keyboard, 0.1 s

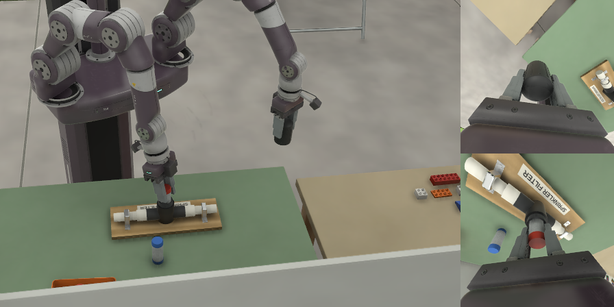R -112 1240 1285, 18 98 -10, 49 0 87, 30. L 227 1150 1494, 0 100 0, -69 0 -73, 50. Base. Camera 1353, 4 64 76, 100 -6 0

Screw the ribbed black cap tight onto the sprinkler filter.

R> z32 L> a17 f1 s11 e3 x10
